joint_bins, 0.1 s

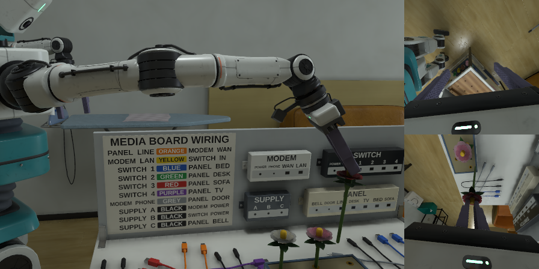R joints 115 69 -122 44 -95 61 -150, 505 -800 296, 31 -45 -83, 81 58 -1, 13. L joints 112 59 -95 121 109 -88 -10, 381 205 314, 5 -14 -99, 95 30 0, 128. Torso joints 400. Base. Camera -272 -1004 538, 74 63 -23, 65 -76 2

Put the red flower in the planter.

122 129 130 122 133 121 121 0 128 128 128 128 128 128 128 255 128 128 128 128
